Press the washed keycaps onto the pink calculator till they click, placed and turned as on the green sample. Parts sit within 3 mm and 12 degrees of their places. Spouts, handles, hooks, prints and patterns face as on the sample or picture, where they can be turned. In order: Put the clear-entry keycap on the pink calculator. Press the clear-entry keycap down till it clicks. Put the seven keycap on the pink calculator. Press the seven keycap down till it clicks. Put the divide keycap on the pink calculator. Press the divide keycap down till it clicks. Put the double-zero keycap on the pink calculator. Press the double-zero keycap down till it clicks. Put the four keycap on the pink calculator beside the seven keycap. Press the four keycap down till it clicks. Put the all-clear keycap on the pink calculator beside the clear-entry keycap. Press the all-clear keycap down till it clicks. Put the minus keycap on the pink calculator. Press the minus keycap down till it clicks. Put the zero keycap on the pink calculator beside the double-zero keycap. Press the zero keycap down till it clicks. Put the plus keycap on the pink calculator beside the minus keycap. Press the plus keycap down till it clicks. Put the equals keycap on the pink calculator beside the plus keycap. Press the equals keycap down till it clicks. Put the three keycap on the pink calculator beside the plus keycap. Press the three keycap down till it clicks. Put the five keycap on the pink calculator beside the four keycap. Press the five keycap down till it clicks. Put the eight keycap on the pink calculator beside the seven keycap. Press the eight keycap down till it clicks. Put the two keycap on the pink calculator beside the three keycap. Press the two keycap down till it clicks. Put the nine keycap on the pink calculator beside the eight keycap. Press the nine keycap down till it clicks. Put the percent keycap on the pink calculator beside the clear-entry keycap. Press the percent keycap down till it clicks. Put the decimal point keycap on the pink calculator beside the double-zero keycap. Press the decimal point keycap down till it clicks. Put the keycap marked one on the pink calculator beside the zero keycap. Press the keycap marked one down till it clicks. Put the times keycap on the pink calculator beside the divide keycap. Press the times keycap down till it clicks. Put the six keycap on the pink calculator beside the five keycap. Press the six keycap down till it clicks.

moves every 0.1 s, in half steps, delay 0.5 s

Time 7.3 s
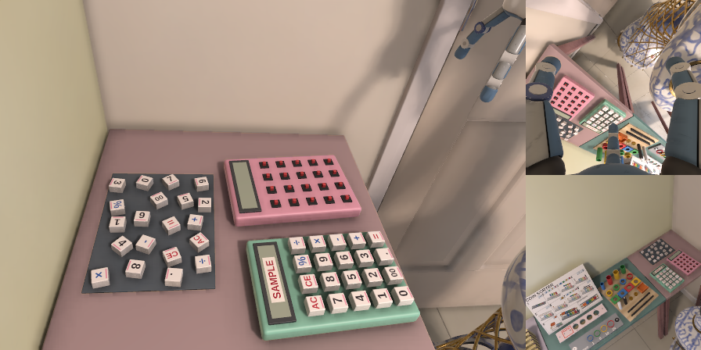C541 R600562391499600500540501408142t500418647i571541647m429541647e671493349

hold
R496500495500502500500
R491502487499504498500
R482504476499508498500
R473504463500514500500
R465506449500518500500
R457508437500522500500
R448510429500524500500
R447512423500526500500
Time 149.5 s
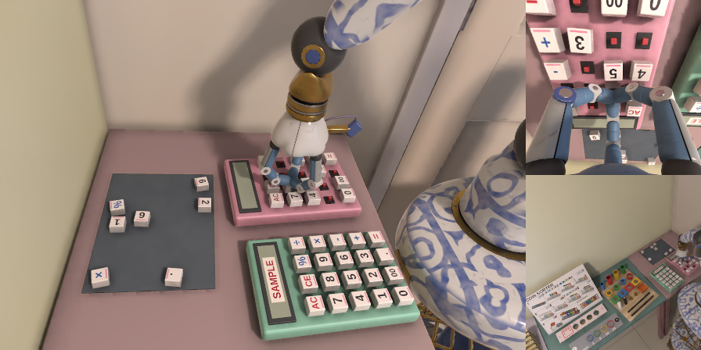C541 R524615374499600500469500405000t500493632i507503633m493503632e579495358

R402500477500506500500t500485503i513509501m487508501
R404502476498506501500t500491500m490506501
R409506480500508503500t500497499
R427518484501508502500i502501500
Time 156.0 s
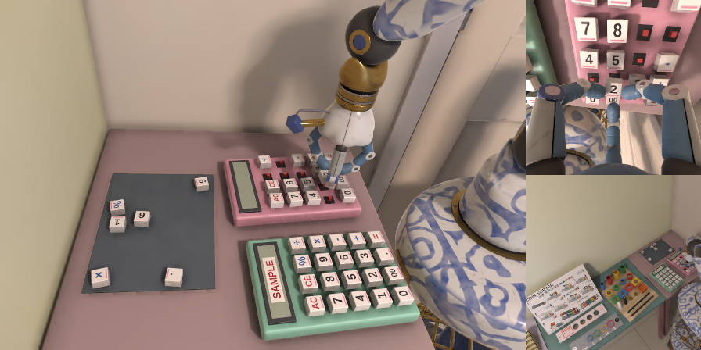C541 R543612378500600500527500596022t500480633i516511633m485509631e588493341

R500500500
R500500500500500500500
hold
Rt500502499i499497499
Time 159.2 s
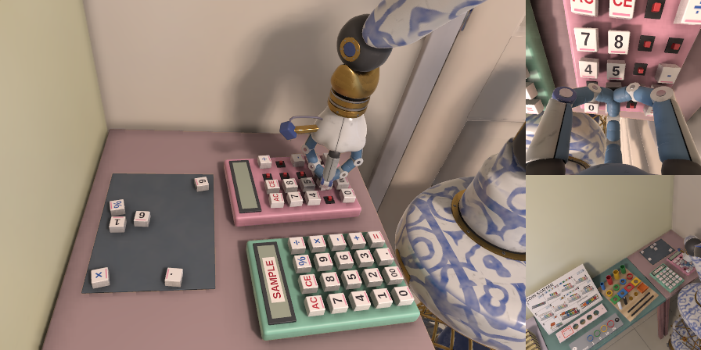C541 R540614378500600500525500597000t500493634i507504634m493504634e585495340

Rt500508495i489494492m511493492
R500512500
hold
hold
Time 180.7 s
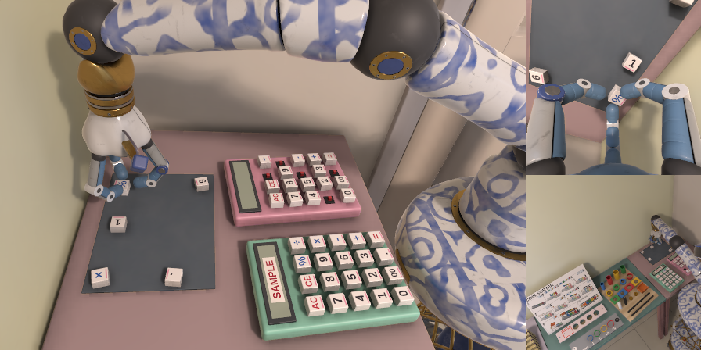C541 R459611362500600500400500502023t500481632i517509633m482509633e538536351

R555498517502584499500
R554498520502584499500e524480472
R554500520502582499500e524484472
R555500517499582498500e522484476
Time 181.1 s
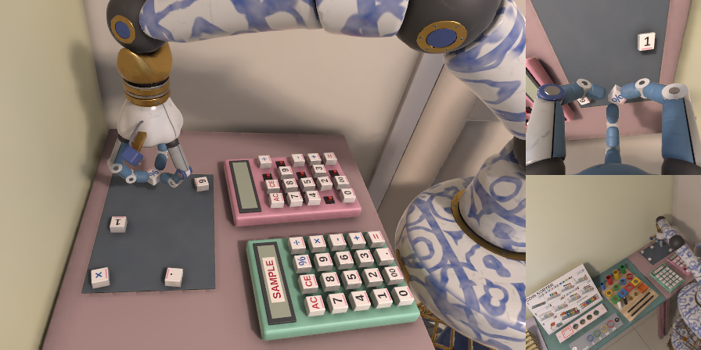C541 R470609366500600500420500560023t500481632i517509633m482509633e545525345

R555500517499582498500
R553498519502582499500
R556498519502582499500
R555500517502582499500
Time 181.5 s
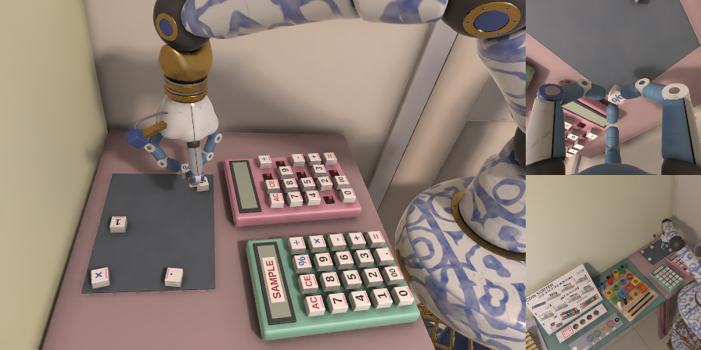C541 R482609370499600500472500596023t500481632i517509633m482509633e551518339

R553500519500584497500
R553500519500584497500
R549502516502580499500e511502475
R542504514502570499500e507506475
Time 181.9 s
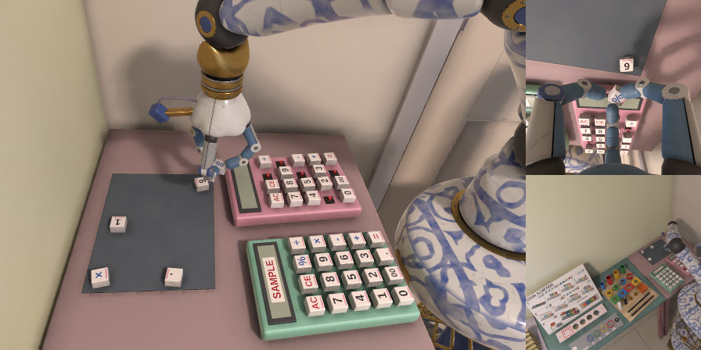C541 R494609374499600500533500594023t500481632i517509633m482509633e557515335

R534506510500556500500e504508482
R523506508500536500500
R514506505500518497500
R504504502500508497500
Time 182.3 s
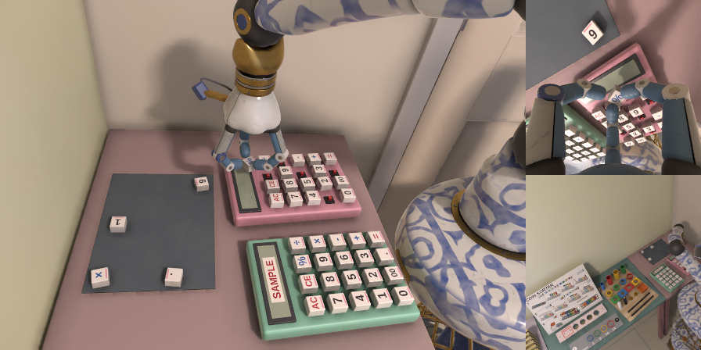C541 R506609379500600500583500556023t500481632i517509633m482509633e561512331

R501502502
hold
hold
hold
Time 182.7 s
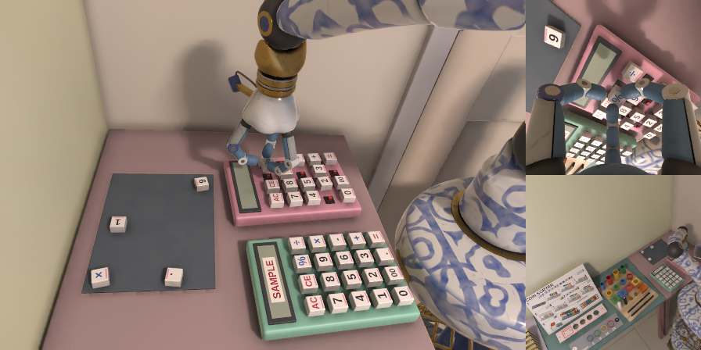C541 R512610381499600500597501522023t500481632i517509633m482509633e563513327

hold
hold
hold
hold
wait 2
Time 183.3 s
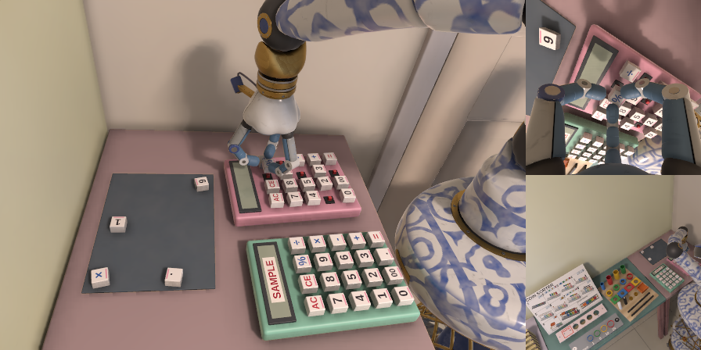C541 R513611381500600500598500521023t500481632i517509633m482509633e562514326

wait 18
R500510500
R500520500500498500500
R500518500
R500512500
hold
R499504498
hold
hold
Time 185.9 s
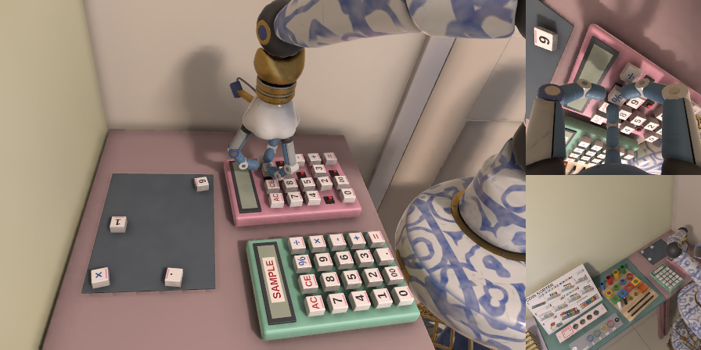C541 R513614381501600500598499521023t500481632i517509633m482509633e561515326

hold
hold
hold
hold
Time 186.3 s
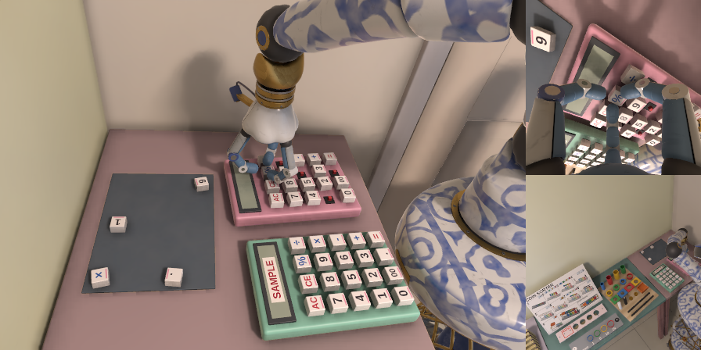C541 R513615381500600500598500521023t500481632i517509633m482509633e560515326

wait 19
Rt500499500i499500499m502500499
Rt500498501i501501500m500501500
Rt500497501i502502500m498502500
Rm498502500
hold
hold
R501494502
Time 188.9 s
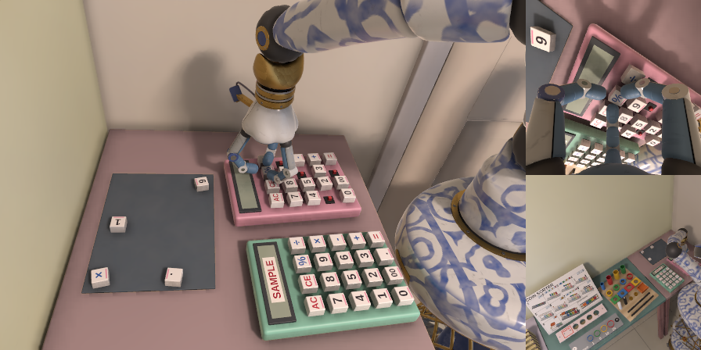C541 R513615381500600500598500521023t500481632i517509633m482509633e560515326

R501490502t500504500i497499500m503499500
R508492501t500506500i492496500m508496500
R513498501i496497500m505497500
R510500500t500504500i495497500m505497500
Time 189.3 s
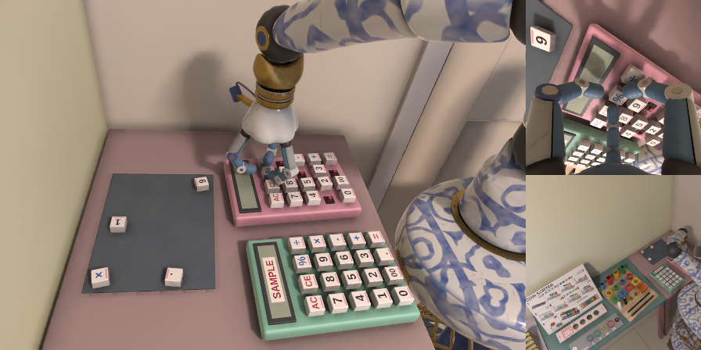C541 R513615381500600500598500521028t500478633i519511633m481511633e560515326

Rt500503500i496498500m504498500
Rt500504500i496498500m503498500
Rt500500499i498499499m502499499
Rt500503498i495497497m505497497
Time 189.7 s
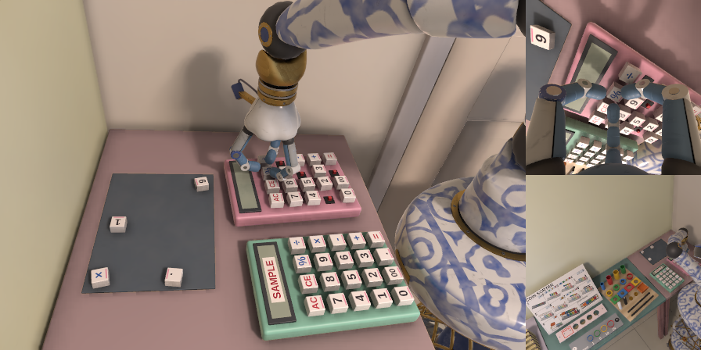C541 R514614381500600500598500521019t500482633i515509633m485509633e561515327

Rt500504500i496497500m504497500
Rt500504501
Rt500503501i497498501m503498501
Rt500504500i496498500m504498500
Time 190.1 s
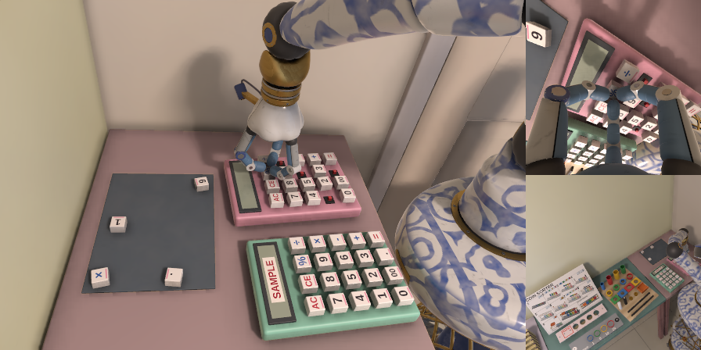C541 R515614381500600500598500521010t500486633i511507633m489507633e562514326

Rt500505500
R500504500t500505500
R500508500t500502498i495498497m505498497
R501508502t500503497i494497496m506497496
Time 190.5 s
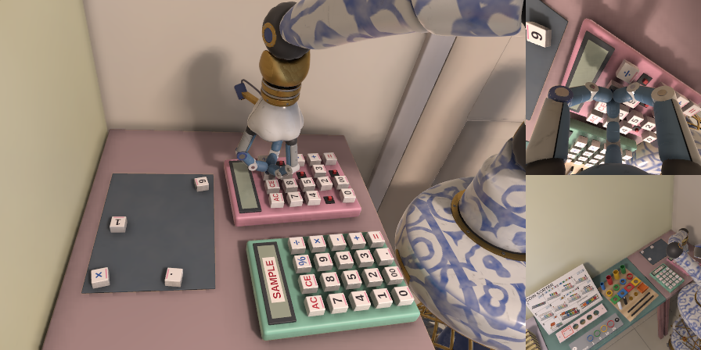C541 R515614381500600500598500521001t500490633i507504633m493504633e562514326

R500510500
R498512501
R498514501m506497497
hold
Rt500503499
